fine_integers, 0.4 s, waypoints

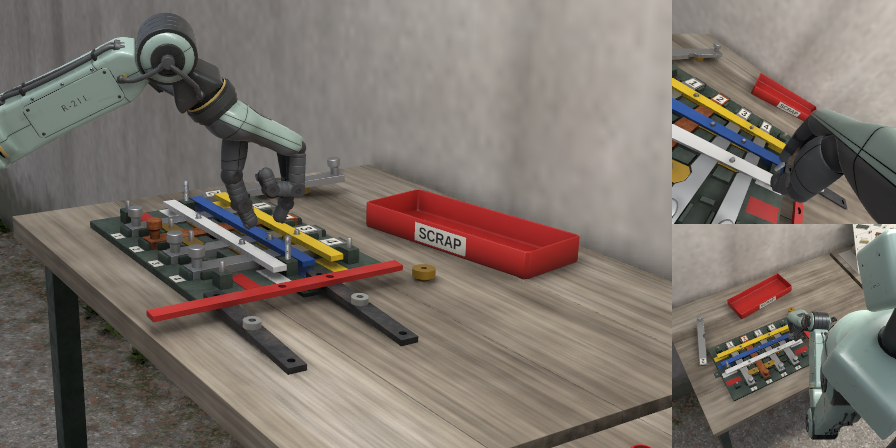R 525 -226 84, 4 0 -100, 97 -23 4, 11, tips 19 35 149, 21 77 150, 8 52 89, -13 48 80. Base. Camera -262 -1365 501, 59 75 -30, 78 -62 1
52531,-22580,8412,24398,19356,448,1061,1911,3491,14856,2059,7712,14995,831,5210,8934,-1332,4832,7973,0,0,0

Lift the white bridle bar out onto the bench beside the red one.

52883,-22064,4072,23422,20359,531,996,1897,3515,14855,2046,7631,14985,748,5252,8927,-1341,4836,7976,-7,0,0
